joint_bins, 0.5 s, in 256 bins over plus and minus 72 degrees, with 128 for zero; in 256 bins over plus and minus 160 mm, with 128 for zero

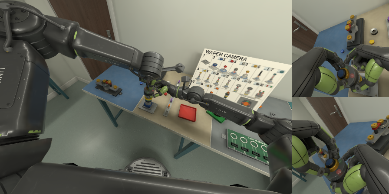R joints 58 45 -74 110 -107 19 -111, 467 19 150, -20 90 -39, 98 22 -1, 34, tips 15 14 124, 14 81 125, 6 45 63, -10 42 56, -22 41 51. L joints 116 17 -109 112 -109 81 -72, 464 24 187, 2 1 -100, -98 -20 -2, 25, tips 14 -29 124, 24 -69 125, 6 -70 125, -10 -41 57, -22 -42 51. Torso joints 431. Base. Head 6 50. Camera 100 7 545, 63 6 -77, 10 -99 0

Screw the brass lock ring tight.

128 128 128 128 128 128 128 52 128 128 128 128 128 128 128 128 129 128 128 129 128 128 128 122 154 129 130 137 75 31 28 129 127 128 128 128 128 128 128 128 128 127 128 128 128 128 128 128 128 128 128 128
